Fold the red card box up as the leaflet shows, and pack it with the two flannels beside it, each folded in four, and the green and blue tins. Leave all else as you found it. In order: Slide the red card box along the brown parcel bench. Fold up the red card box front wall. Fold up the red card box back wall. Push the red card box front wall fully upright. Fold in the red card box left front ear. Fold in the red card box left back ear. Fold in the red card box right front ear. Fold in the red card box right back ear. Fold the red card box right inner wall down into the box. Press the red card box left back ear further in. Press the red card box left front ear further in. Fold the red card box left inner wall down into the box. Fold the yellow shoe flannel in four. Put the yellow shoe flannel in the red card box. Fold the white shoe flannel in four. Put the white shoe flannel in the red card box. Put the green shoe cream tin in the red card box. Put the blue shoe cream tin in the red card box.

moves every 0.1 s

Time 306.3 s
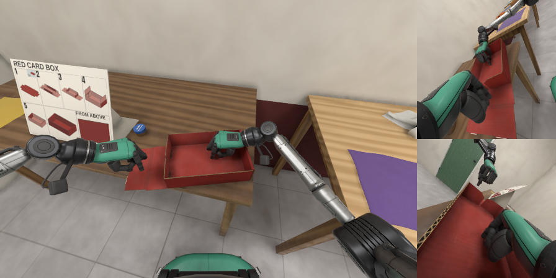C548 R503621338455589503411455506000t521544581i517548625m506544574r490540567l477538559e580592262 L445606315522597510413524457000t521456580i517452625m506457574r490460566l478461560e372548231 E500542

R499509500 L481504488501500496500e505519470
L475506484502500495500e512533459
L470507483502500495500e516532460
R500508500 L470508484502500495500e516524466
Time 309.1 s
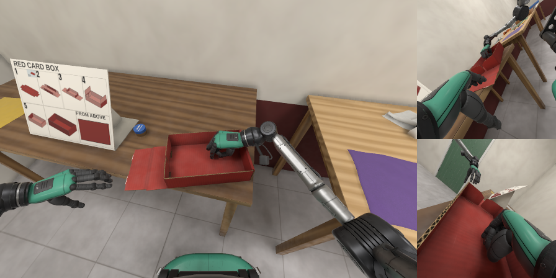C548 R503621338455589503411455506000t521544581i517547624m506544574r490540567l477538559e580592262 L410618300542589520420546461096t515512623i521396625m504394625r488393621l473399604e385569205 E500542

Ri501492497
Ri502489495
Ri502490496 L500504501
Ri502488495 L501512500500501500500
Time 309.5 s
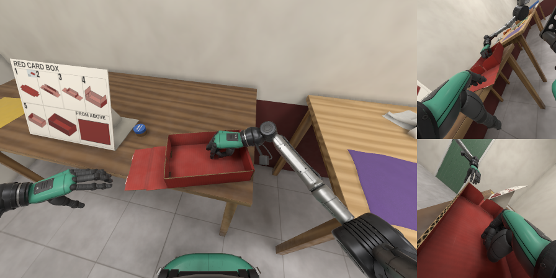C548 R503621338455589503411455506000t521544581i518546624m506544574r490540567l477538559e580592262 L410619300542589520420546461096t515512623i521396625m504394625r488393621l472396602e385569205 E500542

Ri502488494 L502518500
L503522500500501499500
Ri500490495 L502527500500501499500
Ri501488494 L502531501501502499500e503510510
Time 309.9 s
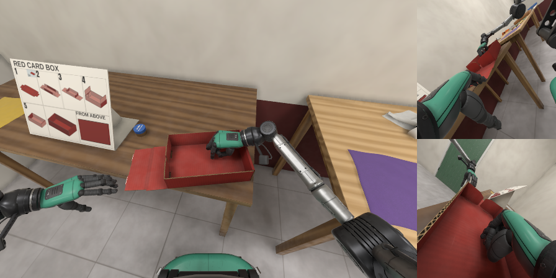C548 R503621338455589503411455506000t521544581i519545623m506544574r490540567l477538559e580592263 L411628299543588519420547462096t515512623i521396625m504394625r488393621l472396602e387573207 E500542

Ri501489495 L503528501
Ri501489494 L504520502500502500500
Ri503489494 L509511503500503500500
R502509500i503489495 L516505504500503500500
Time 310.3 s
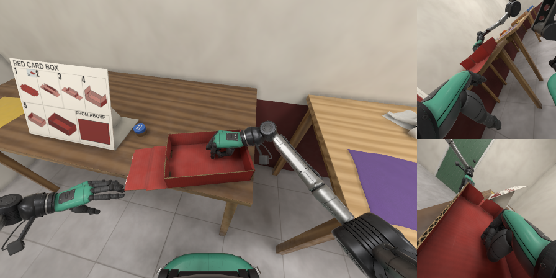C548 R503620338455589503411455506000t521544581i518544623m506544574r490540567l477538559e580592262 L413637300545587519420548466096t515512623i521396625m504394625r488393621l472396602e388577211 E500542

L517501504500502500500
L510500503
Ri502491495
hold
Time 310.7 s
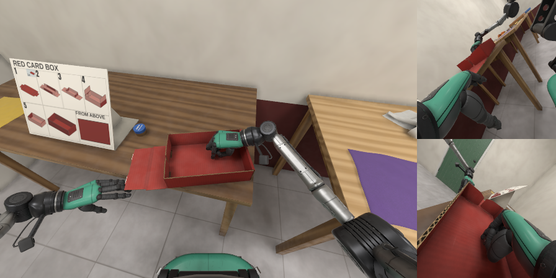C548 R503620338455589503411455506000t521544580i518543623m506544574r490540567l477538559e580592262 L417638301545587518419549467096t515512623i521396625m504394625r488393621l472396602e389578212 E500542

Ri502492496
Ri502491496
hold
L501499501
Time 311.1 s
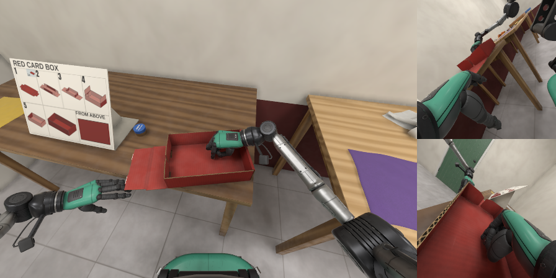C548 R503620338455589503411455506000t521544580i518543623m506544574r490540567l477538559e580592262 L417638301545587518419549467096t515512623i521396625m504394625r488393621l472396602e389578212 E500542

Ri501493496
hold
hold
Ri502491496 L503495501500501500500m501499500
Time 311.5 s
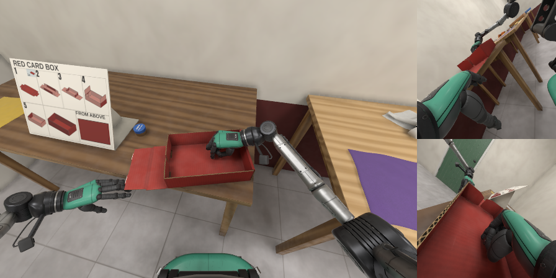C548 R503620338455589503411455506000t521544581i518544623m506544574r490540567l477538559e580592262 L418637301545587518419549467096t515512623i521396625m504394625r488393621l472396602e389578212 E500542

L506489502500503500500
Ri502490496 L507485503499504500500
L507482505499504501500m500498500
Ri501493496 L507480505500505501500
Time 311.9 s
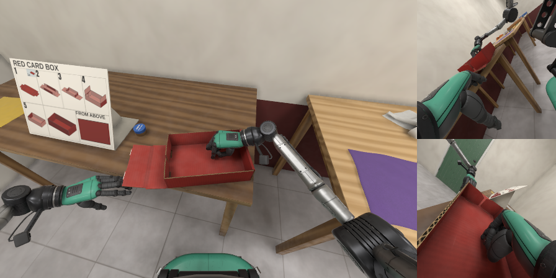C548 R503621338456590503411455506000t521544580i518543623m506544574r490540567l477538559e580592262 L420631301546588516418548471096t515512623i521396625m504394626r488393621l472396602e387576213 E500542

Ri501494497 L507479506500506501500e491490507
Ri500492496 L508479507500505501500e491490509
R501509498500500499500i497495497 L508480507499505501500m500499499
L508482507499505501500
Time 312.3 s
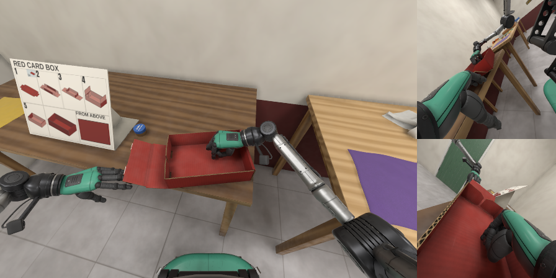C548 R503621338455589503411455506000t521544581i518541622m506544574r490540567l477538559e580592263 L423623304545588512415547478096t515512623i521396625m504394626r488393621l472396602e384572216 E500542

L509484507500504501500
L509485507500504501500
Ri500497499 L508488506499503501500
L505493504
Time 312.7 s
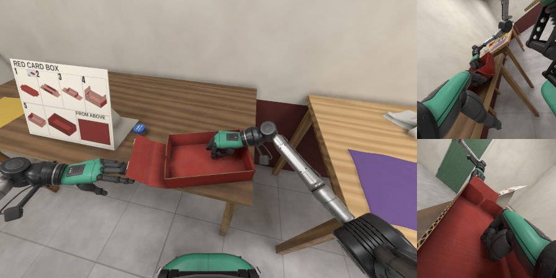C548 R503620338455589503411455506000t521544581i518541622m506544574r490540567l477538559e580592262 L427616306545589509413545482096t515512623i521396625m505394625r488393621l472396602e382570220 E500542

hold
R501509500i500498498 L500501502500500500500m499499500
Ri499501499 L500501502
Ri499499499
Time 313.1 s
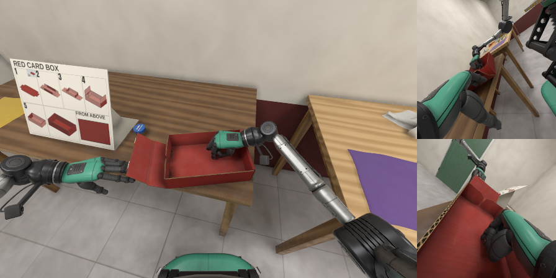C548 R503620338456590503411455506000t521544581i518543622m506544574r490540567l477538559e580592262 L427616306545589509413545483096t515512623i521396625m504393625r488393621l472396602e382570220 E500542

L503496504500501500500
Ri499499500 L506492507500502500500
Ri500497499 L508490509500502499500
Ri500496499 L508490510500502499500
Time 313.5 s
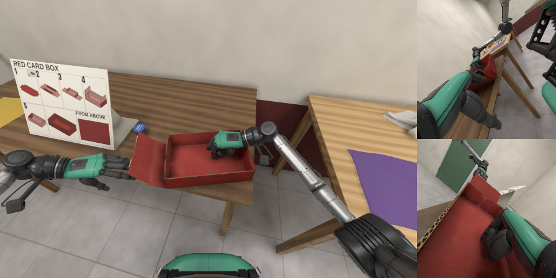C548 R503620338456590503411455506000t521544581i518543622m506544574r490540567l477538559e580592262 L429614308545589508412546485096t515512623i521396625m504393625r488393621l472396602e381570223 E500542

L510490512500502499500
L511489514500502499500
Ri500498498 L512489515500502499500e500500517
Ri499500499 L512490516500502498500e501501518
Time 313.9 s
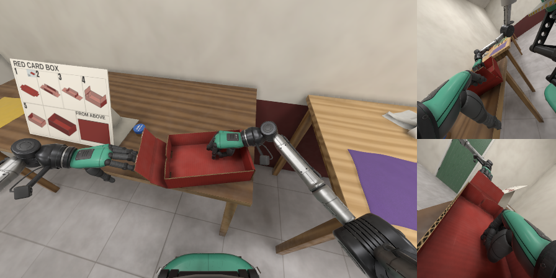C548 R503621338456590503411455506000t521544580i518542622m506544574r490540567l477538559e580592262 L434608313547588506413547488096t515512623i521396625m504394625r488393621l472396602e381571229 E500542

Ri499499499 L512491517500502498500
L513492517500502498500
L514492516
Ri500497499 L514494514500501499500
